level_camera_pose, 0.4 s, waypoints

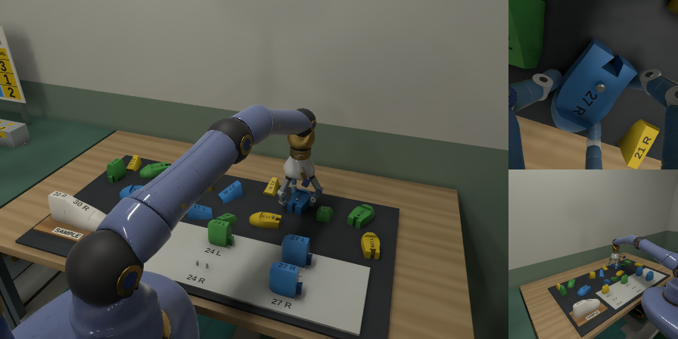R 128 704 988, 0 100 0, -91 0 41, 71, tips 0 -44 146, 37 22 146, -36 22 146. Base. Camera 731, 0 52 85, 100 0 0
R532676497500600500409500541071t500500500i500500500m500500500 B500500500

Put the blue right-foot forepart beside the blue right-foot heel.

R532675497500600500409500541054t500506499i495495500m505494499
